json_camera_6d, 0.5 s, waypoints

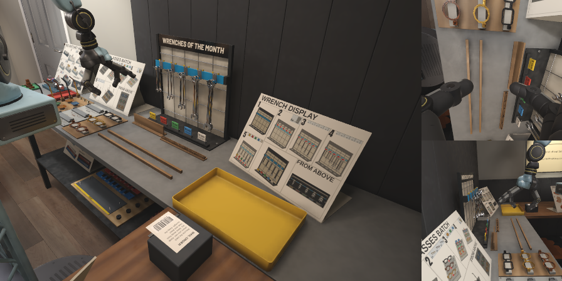R -450 -226 1118, 11 79 61, 63 -53 57, 59, tips 0 -42 167, 30 125 157, 0 40 169, -30 125 157. Camera 1437, 3 -88 -48
{"arm": {"position": [-0.450, -0.226, 1.118], "rotation": [-0.766, -0.321, 0.556, 0.633, -0.528, 0.567], "gripper": 0.059, "thumb": [0.000, -0.042, 0.167], "index": [0.030, 0.125, 0.157], "middle": [0.000, 0.040, 0.169], "ring": [-0.030, 0.125, 0.157]}}

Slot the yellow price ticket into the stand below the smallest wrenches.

{"done": true}
